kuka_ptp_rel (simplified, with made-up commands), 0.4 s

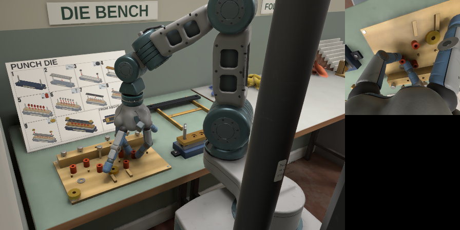R joints -6 -42 -2 133 0 49 8, 404 214 32, 0 0 -100, 77 64 0, 12, tips 0 -16 158, 124 0 138, 0 15 158, -124 0 138. Torso joints 498. Base. Camera -296 411 514, 81 -37 -44, -40 -92 4

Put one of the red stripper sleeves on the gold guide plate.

PTP_REL {A1 -0.02, A2 -0.01, A3 -0.83, A4 -0.48, A5 0.00, A6 1.31, A7 0.03}
GRIP(0.0)
SET_thumb({thumb_x 0.0, thumb_y 4.9, thumb_z -2.6})
SET_index({index_x -10.0, index_y 0.0, index_z 7.6})
SET_middle({middle_x 0.0, middle_y -7.4, middle_z -4.0})
SET_ring({ring_x 9.5, ring_y 0.0, ring_z 7.5})
